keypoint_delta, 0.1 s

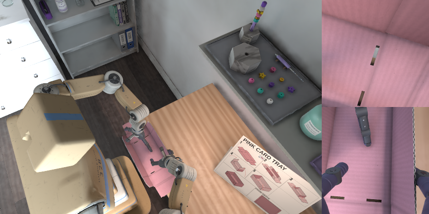R 26 1243 347, -32 82 46, 85 4 52, 84, tips 0 -49 146, 0 52 147. L -102 1302 455, -5 99 -9, -76 2 65, 126, tips 0 102 126, 0 -103 128. Base. Camera 2058, 2 88 47, 100 -3 0

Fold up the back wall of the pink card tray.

R475501487523505522502493501i500490500 L501509496488492507489509509t500497502i500509506 B500500500
